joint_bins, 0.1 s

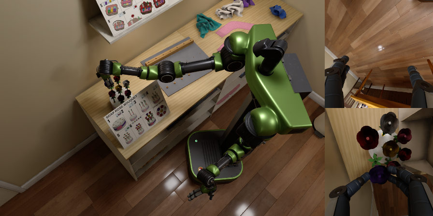R joints 1 68 39 -30 -83 -129, 821 -286 1080, -2 3 -100, -57 82 4, 36, tips 0 -27 145, 12 27 146, -12 26 146. L joints 33 -23 126 -28 -108 -34, 282 427 804, 33 34 -88, -94 6 -33, 126, tips 0 75 145, 12 -74 147, -12 -74 147. Torso joints 605. Base. Camera 546 596 2367, -4 -46 -88, -100 8 1

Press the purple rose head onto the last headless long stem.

128 126 132 128 127 127 42 128 128 128 128 128 128 128 128 128 128 128 128 128 128 128 255 128 128 128 128 128 128 128 128 128 128 128 128 128
